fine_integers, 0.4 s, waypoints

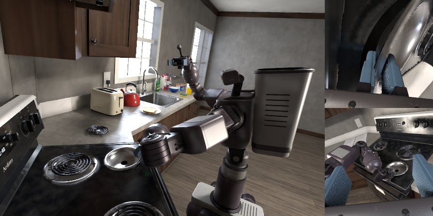R 524 -59 1405, 1 100 -7, 99 -2 -14, 94. L 492 358 934, 42 56 -71, 42 58 70, 13. Camera 15 1095 1475, 42 -86 -30, -88 -47 11
52376,-5866,140545,-13301,-11522,-10802,9400,49224,35767,93357,8488,25684,10450,1310

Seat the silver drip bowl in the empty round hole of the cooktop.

52388,-5863,140561,-13300,-11523,-10802,9400,49231,35787,93278,8492,25820,10121,3010
